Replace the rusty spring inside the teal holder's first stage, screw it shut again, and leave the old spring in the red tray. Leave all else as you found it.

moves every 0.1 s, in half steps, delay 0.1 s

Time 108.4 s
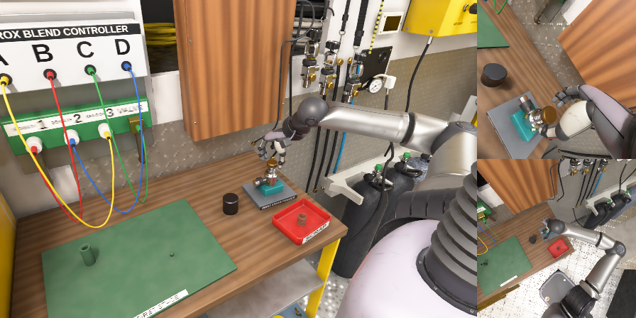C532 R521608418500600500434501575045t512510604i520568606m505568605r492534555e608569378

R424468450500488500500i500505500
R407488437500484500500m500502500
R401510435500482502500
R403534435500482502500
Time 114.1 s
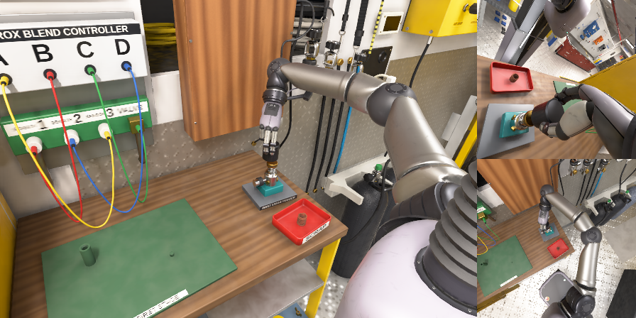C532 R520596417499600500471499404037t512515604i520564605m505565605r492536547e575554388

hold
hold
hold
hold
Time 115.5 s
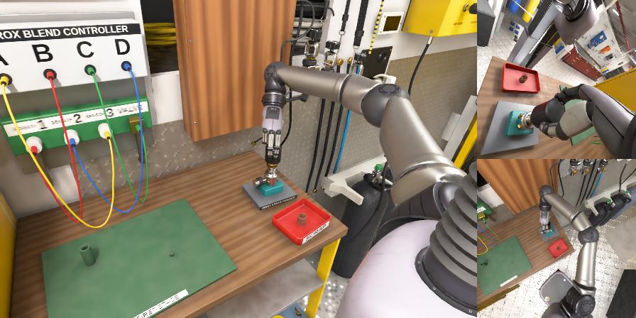C532 R522599418500600500483500401037t512515604i520564605m505565605r492536547e573555389

R500532496
R500532496
R500532496
R500528498
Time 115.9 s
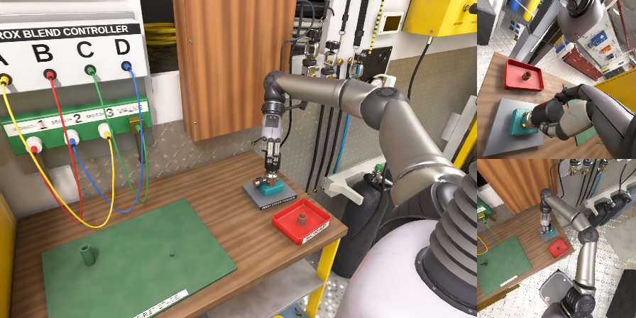C532 R522605418500600500483500401037t512515604i520564605m505565605r492536547e573557389

R498518498t503520496
R500508498
hold
hold
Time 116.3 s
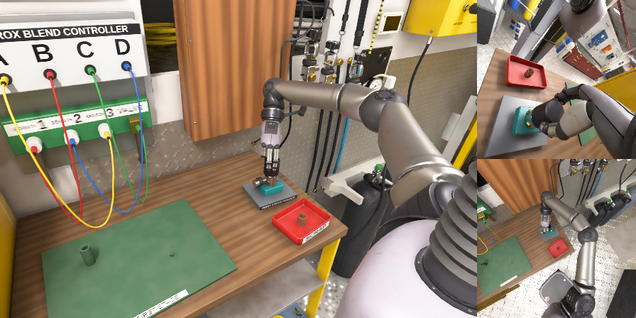C532 R522609418500600500483500401037t512515604i520564605m505565605r492536547e573558389

R500500498502544500500
R500500498502588500500
R502500498502620502500e611516482
R502500498500628502500
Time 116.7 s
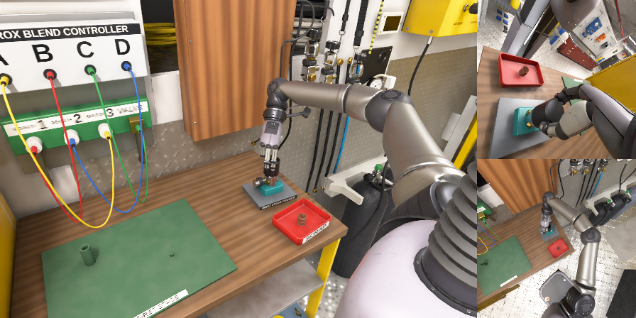C532 R521609418501600501463501407037t513515604i520564605m506565605r492536547e578558389

R502500498500632502500
R500500498500632502500
R500500496500632502500
R500500496500632502500
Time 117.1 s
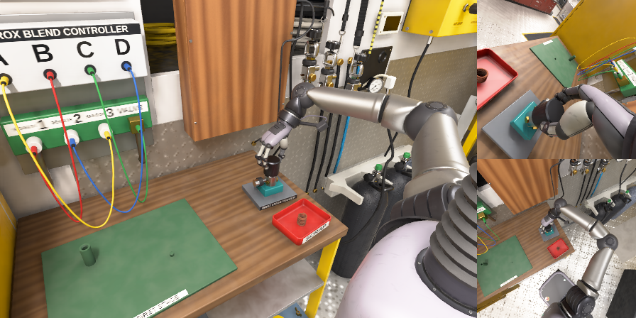C532 R522609418501600501409501459037t512515604i521565605m506565605r492536547e598563383

R498500496500632502500
R498500496502634502500
R498500496502634502500
R498500498502634502500
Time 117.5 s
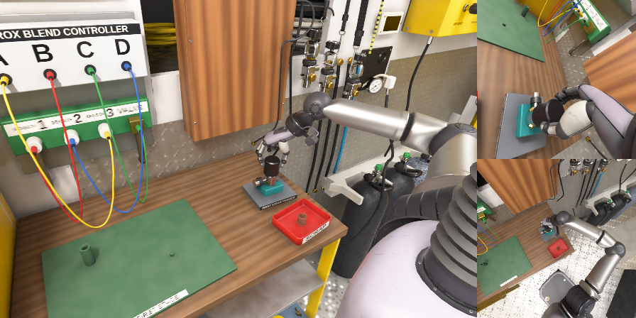C532 R522610418501600499404501526037t512516604i521565605m505565605r492536547e609571377

R498500498502632500500
R500500498504632500500
R500498498504634500500e424436538
R500498498504634498500
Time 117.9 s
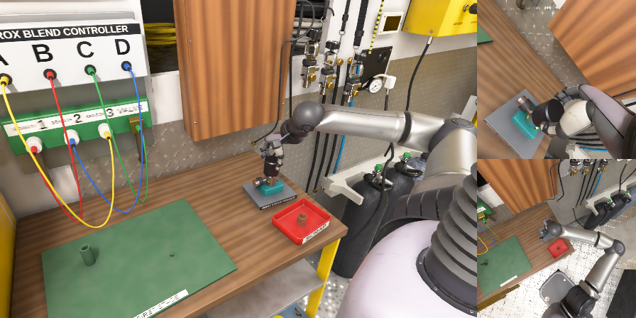C532 R522610418500600498459501591037t512515604i521565605m506565605r492536547e605567379

R498498498502634498500
R498498500502632498500e384448530
R498500498504632498500
R498500498504624498500e393458511
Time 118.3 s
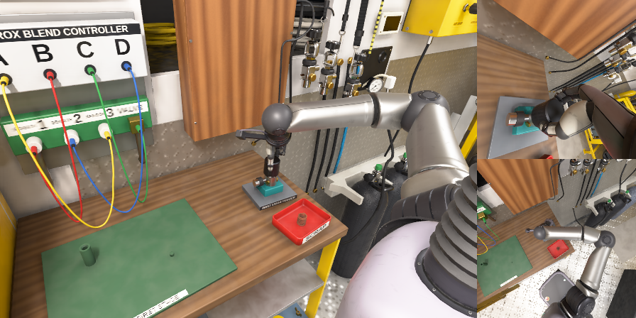C532 R522610418500600499527501596037t513515604i521565605m506565605r492536547e588555386

R500498498502588498500
R500498498502546500500
hold
hold
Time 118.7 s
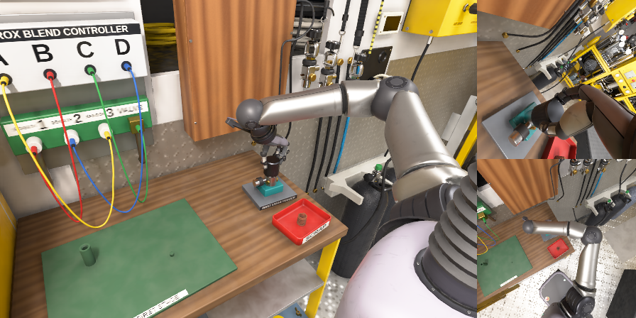C532 R522610418500600500581500558037t513515604i521564605m506565605r492536547e574550387

hold
hold
Rt501510498i499495499m500495499e496492498
R500498498500498498500t500499500i500499500m500499500
Rt500499500i500502500m500502500e496486496
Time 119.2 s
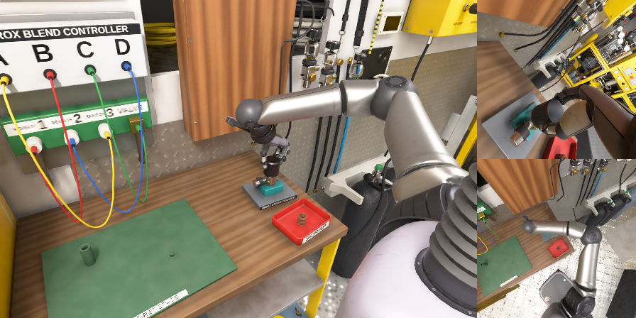C532 R522610418500600500582500557037t513515604i521565605m506565605r492536547e574550387

R500498498500490500500t500498500i500503500m500503500
R500498498500454500500t500497500i500504500m500504500
R500500498500412500500t500493500i500507500m500507500r500499502
R500498498500382500500i500505500m500504500r500498505
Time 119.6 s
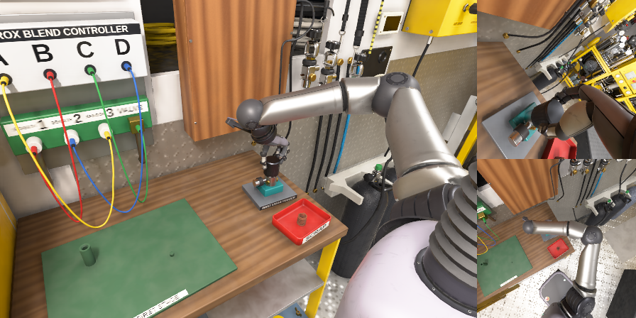C532 R522610418500600500577500564043t513512604i521567605m506568605r492536547e575548387

R500498496500370500500t500496500i499503500m500503500r500498506
R500498496500368500500r500498505
R498498496500366500500r500500504
R498498496500366500500r500500503
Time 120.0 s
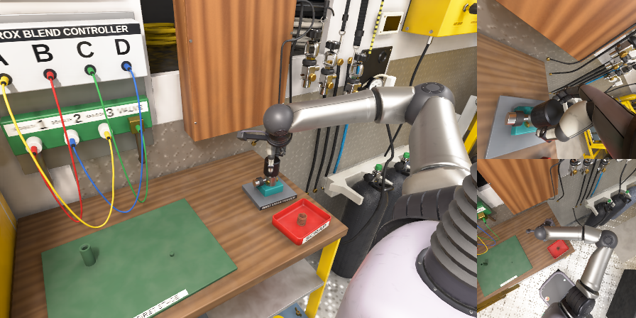C532 R522610418500600499524501597053t513506605i520572605m506572605r492534552e593553384

R498500496500366500500
R498500498500368502500
R498500500500368502500
R498498502502366502500
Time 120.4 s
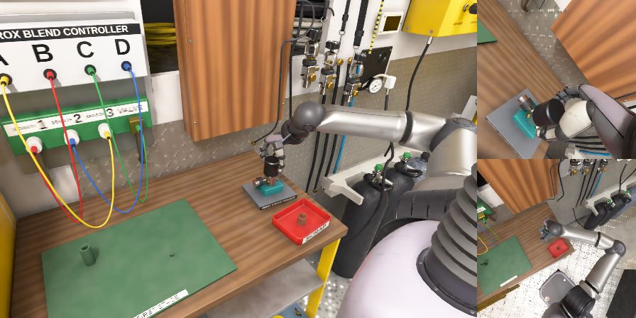C532 R522610417501600499439502579054t513506605i520572605m506572605r492534555e608569378

R500496500502366502500
R500496500502366502500
R498496500500366502500
R496496500500366502500e416428540
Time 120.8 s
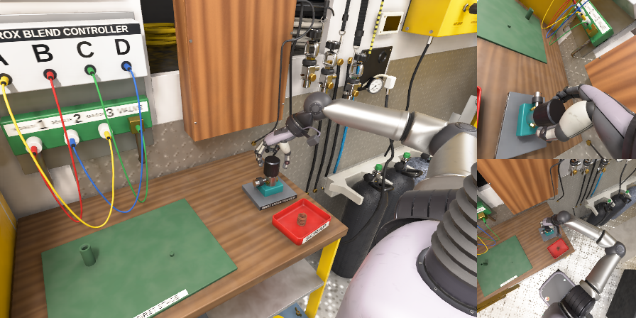C532 R522610418502600500401502513054t513506605i520572605m506572605r492534555e608568378

R494494500498366504500
R494496496498366504500
R494496496498366504500
R494496496498366502500
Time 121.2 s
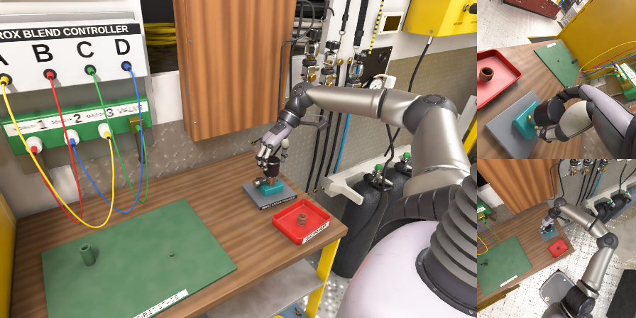C532 R522610418501600500421501438054t513506605i520572605m506572605r492534555e592557385

R496496496498372502500t500504500i500495500m500496500
R496498496498410500500t500505500i500494500m500495500
hold
Rt499505500i500495500m500495500
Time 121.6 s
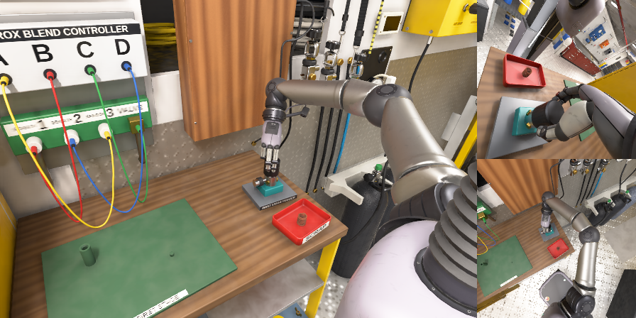C532 R522609418500600500483500401048t513508605i520569605m506569605r492534555e572554389

Rt499504500i500495500m500495500
Rt500504500i500495500
R500498498500502500500t501500500i500501500m499500500
Rt501508499i500497500m500497499r500500499
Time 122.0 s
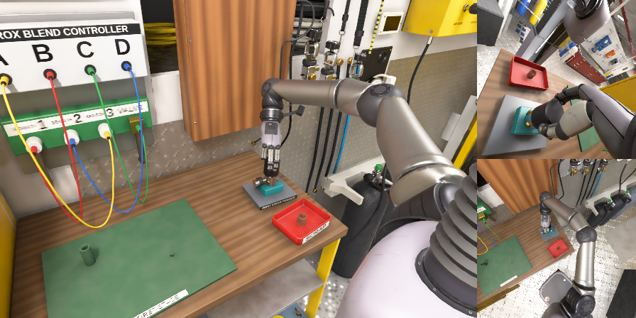C532 R522610418500600500489500401040t512512605i520564605m506565605r492534555e570554389

R500498498500510500500t501517497i499493499m500493498r500500497
R500500498502546500500t501522495i499489498m500490497
R500498498502588500500e583508492
R500498498502618500500t502521496i499488498m500488498r500500498
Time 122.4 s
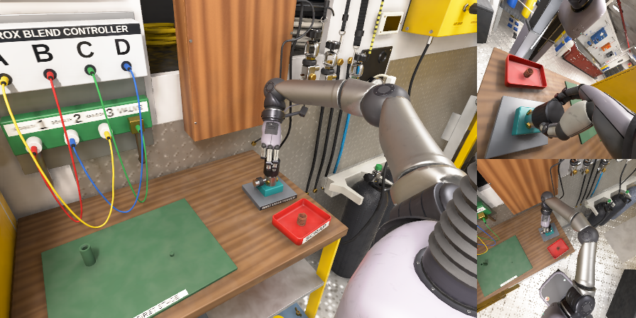C532 R522610418500600500474500403037t512514604i520564605m505564605r492534553e572554389

R502498498500630500500r500500498
R500498498500632502500r500500498
R502500498500634502500m499488497r500500498
R500500498502634500500
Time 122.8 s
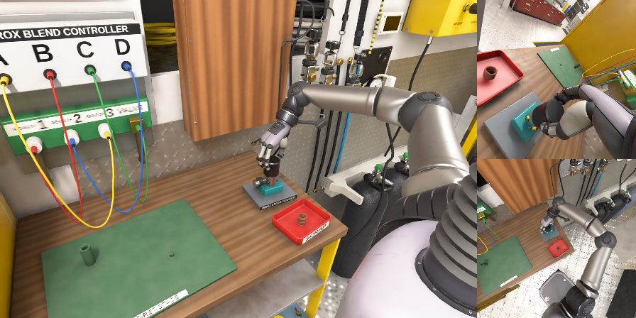C532 R522610418501600500415501448037t512515604i521564605m506565605r492534551e592557385

R500500498502634502500t504520495i498487497m499487496r500500498
R498500498502634502500
R498500498502634502500
R500500498502634502500r500501499
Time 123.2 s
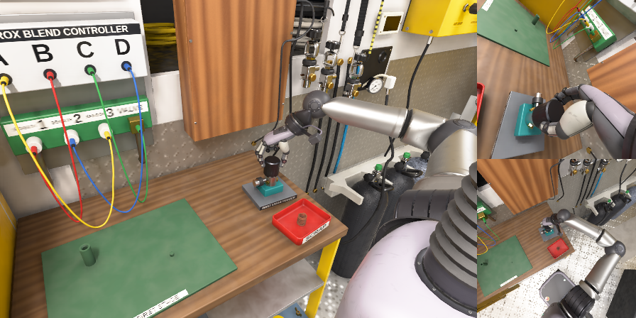C532 R522610418501600500401501514037t513515604i521564605m505565605r492534549e608568378

R500498498502634500500
R500498498504634500500
R500498498504634498500e446416529
R500498498504636498500t501520495i498487498r500501499
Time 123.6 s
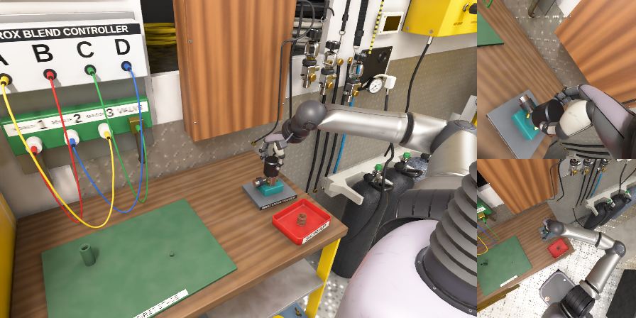C532 R522610418500600499449501586037t513515604i521564605m505564605r492535548e608569378

R500498498504636498500
R500498498504634498500
R500498498504634498500e377434522
R500498498502634498500m501489497
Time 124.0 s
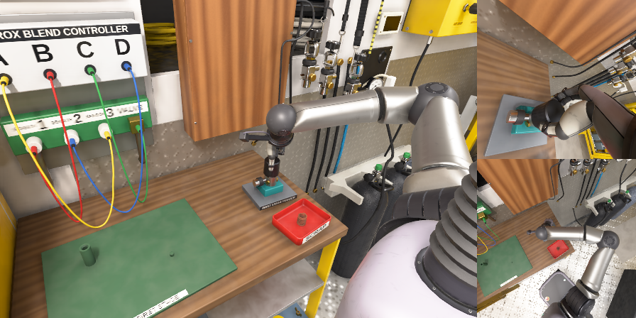C532 R522610418500600499527501596037t514514604i520564605m505564605r492536547e592552383

R500498496502626500500
R500498496502588498500
R500498496502546498500
hold
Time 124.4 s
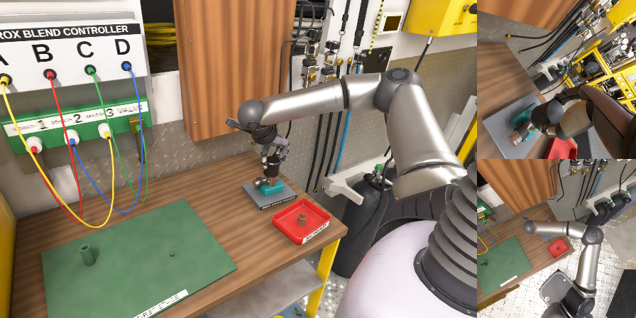C532 R522610418500600500580500560037t513514604i520563605m506563605r492536547e574546386

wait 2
Rt501517497i498491498m500492498
R500498496500498500500t500506500i499497500m500497500
Rt500499500i500501500m500501500
R500498496500490500500t500498500i500502500m500502500
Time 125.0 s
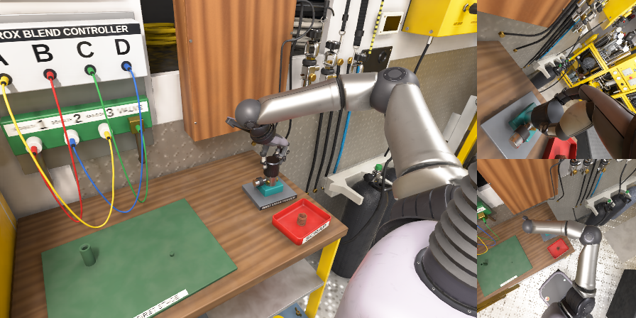C532 R522610418500600500582500557038t513513604i520563605m506564605r492536547e572545386

R500498496500454500500t500497500i500503500m500503500e540508500
R500498498500412502500t500496500i500504500m500504500
R500498498500382502500t500494500i500507500m500507500r500499504
R500498498500370500500m500505500
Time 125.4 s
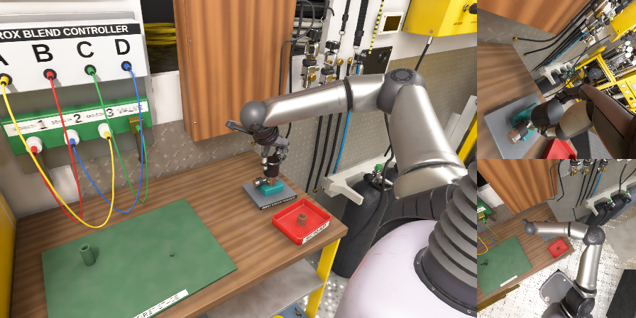C532 R522610418500600500567500575044t513510605i521567606m506567605r492536547e578546386

R498498496500368500500t500497500r500499504e623572478
R498498496500366500500i499501500r500499505
R498498496500366500500
R498498496500366500500t500501500r500499504
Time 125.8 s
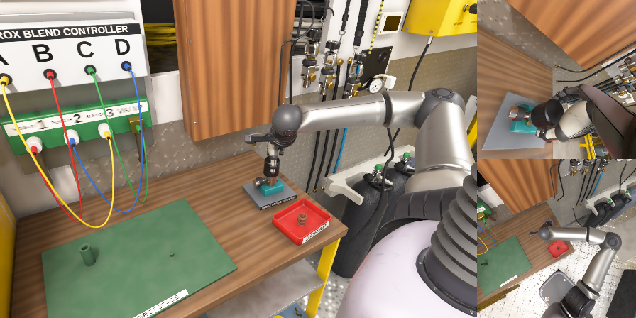C532 R522610418500600499505501600054t513506605i521572605m506572605r492535551e598556382

R498500498500366500500
R498500500502366502500
R500498500502366502500
R500498500500368502500
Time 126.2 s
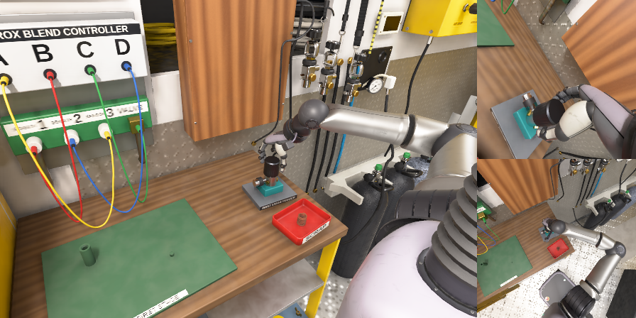C532 R522610417501600499425502566053t513506605i520572606m506572605r492533556e609571377

R500498500500366502500
R498498500500366502500
R496496500500366504500
R494494500498366504500m499500500
